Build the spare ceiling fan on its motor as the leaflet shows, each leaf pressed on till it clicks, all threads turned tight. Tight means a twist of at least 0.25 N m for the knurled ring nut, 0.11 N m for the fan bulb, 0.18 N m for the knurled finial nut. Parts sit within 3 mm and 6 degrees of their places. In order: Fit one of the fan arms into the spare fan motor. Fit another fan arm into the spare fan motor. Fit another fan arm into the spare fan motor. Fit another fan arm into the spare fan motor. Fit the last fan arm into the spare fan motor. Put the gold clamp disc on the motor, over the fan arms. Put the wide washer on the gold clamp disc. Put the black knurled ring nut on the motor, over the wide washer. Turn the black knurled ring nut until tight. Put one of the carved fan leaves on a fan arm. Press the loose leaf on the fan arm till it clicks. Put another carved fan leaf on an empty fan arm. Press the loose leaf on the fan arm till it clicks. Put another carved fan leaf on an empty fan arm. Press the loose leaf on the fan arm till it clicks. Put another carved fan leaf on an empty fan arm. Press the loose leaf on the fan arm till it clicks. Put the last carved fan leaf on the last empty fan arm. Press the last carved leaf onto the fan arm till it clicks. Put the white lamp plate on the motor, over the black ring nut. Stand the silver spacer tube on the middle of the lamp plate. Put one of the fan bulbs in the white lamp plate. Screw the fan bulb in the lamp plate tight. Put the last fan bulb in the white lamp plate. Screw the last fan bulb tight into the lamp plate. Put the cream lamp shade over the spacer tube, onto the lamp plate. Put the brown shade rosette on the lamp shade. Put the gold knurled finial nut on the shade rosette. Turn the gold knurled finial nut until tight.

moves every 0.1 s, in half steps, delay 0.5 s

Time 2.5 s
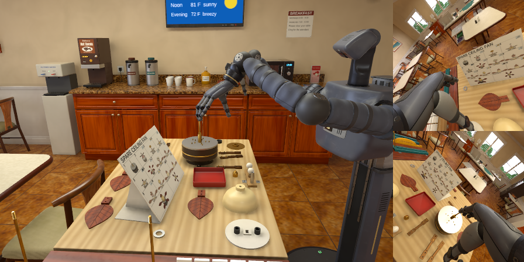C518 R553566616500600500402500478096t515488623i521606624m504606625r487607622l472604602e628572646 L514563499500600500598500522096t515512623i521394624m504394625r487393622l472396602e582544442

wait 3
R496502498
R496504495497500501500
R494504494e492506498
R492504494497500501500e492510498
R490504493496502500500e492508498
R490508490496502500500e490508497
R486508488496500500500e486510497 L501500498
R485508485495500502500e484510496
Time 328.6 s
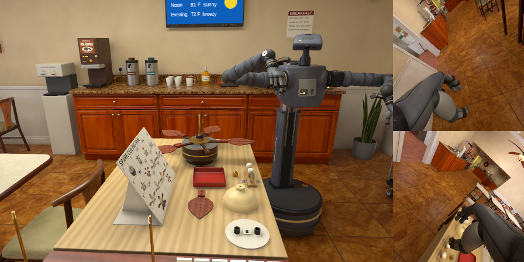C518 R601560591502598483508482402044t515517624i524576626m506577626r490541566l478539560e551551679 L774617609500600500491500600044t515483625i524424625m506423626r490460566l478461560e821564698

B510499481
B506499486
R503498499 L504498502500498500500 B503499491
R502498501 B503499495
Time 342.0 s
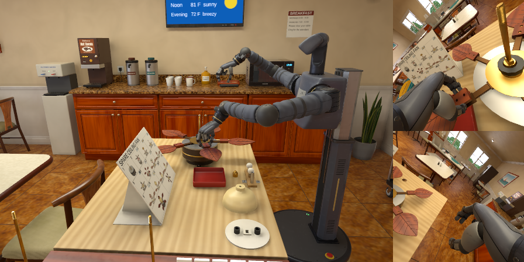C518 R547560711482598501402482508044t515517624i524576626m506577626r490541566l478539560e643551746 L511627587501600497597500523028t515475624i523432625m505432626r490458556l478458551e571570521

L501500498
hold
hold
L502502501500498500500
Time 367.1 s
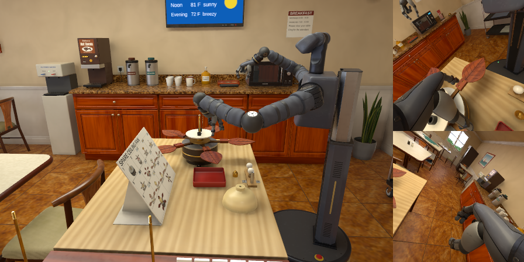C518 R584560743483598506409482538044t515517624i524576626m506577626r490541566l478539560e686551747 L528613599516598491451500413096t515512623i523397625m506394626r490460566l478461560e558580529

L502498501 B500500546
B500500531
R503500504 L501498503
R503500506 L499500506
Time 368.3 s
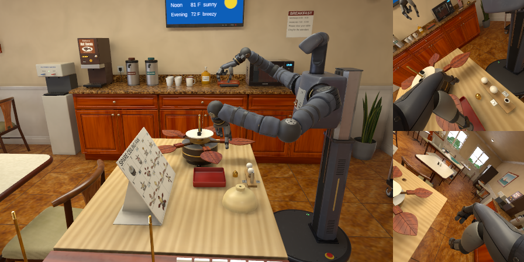C518 R548560711482598501402482509044t515517624i524576626m506577626r490541566l478539560e643551746 L536613557517598496479500402096t515512623i523397625m506394626r490460566l478461560e587580499

L571550470503526511500m500511500
L583558463504532514500t500488500i500506498m500512500
L589562461507536513500t500488500i500508499m500512500
L586562462508536511500t500487500i500512500m500512500
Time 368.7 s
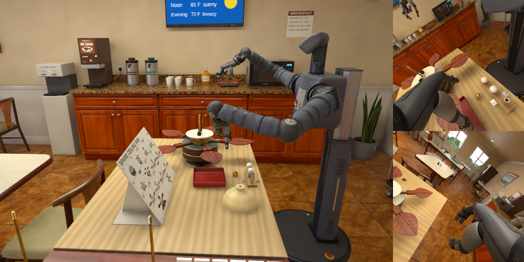C518 R548560711482598501402482509044t515517624i524576626m506577626r490541566l478539560e643551746 L536613557517598496479500402096t515512623i523397625m506394626r490460566l478461560e587580499

L571552470506528510500t500487500i500513500m500512500
L551536477505520507500t500489500i500512500m500512500
L526518489t500490500i500511500m500511500
L508506498t500497500i500505500m500505500
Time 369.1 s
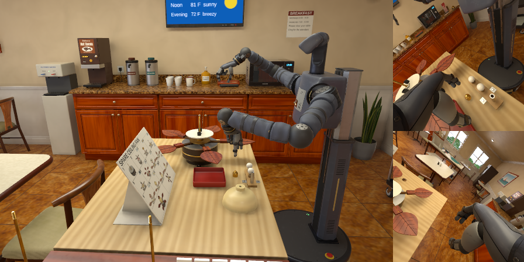C518 R548560711482598501402482509044t515517624i524576626m506577626r490541566l478539560e643551746 L550623551509600496461500408077t515499624i524408625m506407625r490460566l478461560e598583490

Lt500498500i500503500m500503500
Lt500501500
L500502500t501494499i499504499m500504499r500500499l501499499
L498514499t500498500i500501500m500501500r500499500l501500500
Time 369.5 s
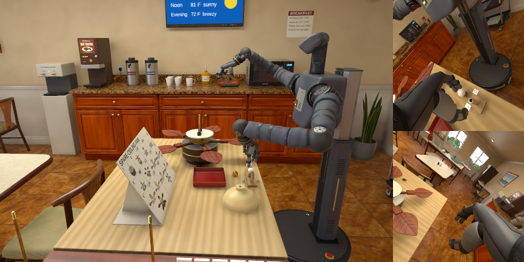C518 R548560711482598501402482509044t515517624i524576626m506577626r490541566l478539560e643551746 L565634545500600500442500418045t515483624i524423625m506423625r490460566l478461560e611583482

L498528499t501490498i499504499m500505498r500500498l500500499
L498542499t500500501i500499500m500499500r500500501l500500501e495506504
L498548499t500502501
L499540497r500500501
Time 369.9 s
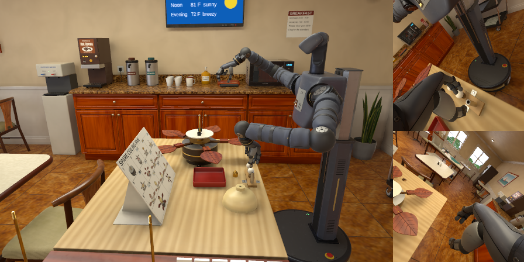C518 R548560711482598501402482509044t515517624i524576626m506577626r490541566l478539560e643551746 L566635544500600500442500419035t515479624i524430625m506429625r490460566l478461560e611583482

L501530498
L500516500500502500500i500499501
Ll500500499
hold
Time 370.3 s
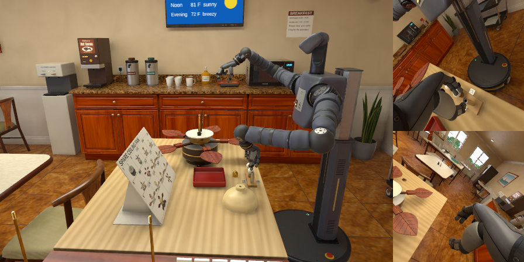C518 R548560711482598501402482509044t515517624i524576626m506577626r490541566l478539560e643551746 L565641544501600500442500419024t515472624i523433625m506433624r490460565l479461559e611584482

hold
Lt500494500i500506500m500504501
hold
Lt500494500i500507500m500505500
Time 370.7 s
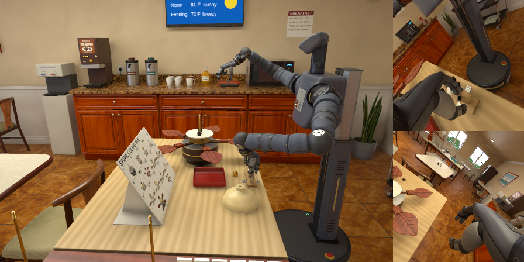C518 R548560711482598501402482509044t515517624i524576626m506577626r490541566l478539560e643551746 L565648544501600500441500419031t515476625i523430625m506431625r490460566l479461560e611586483

Lt500495500i500507500m500506500
Lt500495500i500507500m500506500
Lt500495500i500507500m500506500
Lt500494499i500507499m500506499
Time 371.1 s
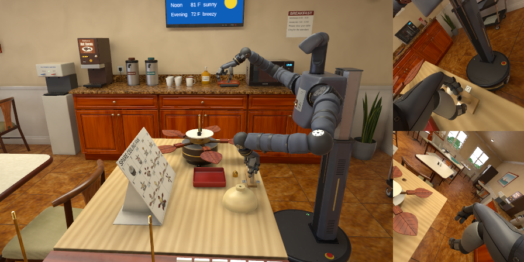C518 R548560711482598501402482509044t515517624i524576626m506577626r490541566l478539560e643551746 L565647544501600500441500419026t515473625i523433626m506432626r490460566l479461559e611586483

Lt500499499i500502499m500506499
Lt500494498i499504498m500502499
Lt501487496i499506498m500503498r500500498l500500499
Lt502484496i499507498m500504498r500500497l501500497
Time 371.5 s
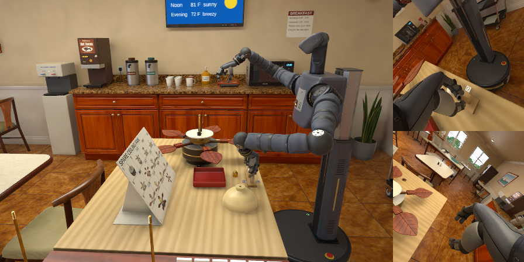C518 R548560711482598501402482509044t515517624i524576626m506577626r490541566l478539560e643551746 L565647544501600500441500419012t515467625i524441626m506440626r490460566l479461559e611586483

Lt502486496m500505498r500500497
Li498508497m500506497r500500497l501499497
Lt502488496r500500497
Lr500500497l500500498
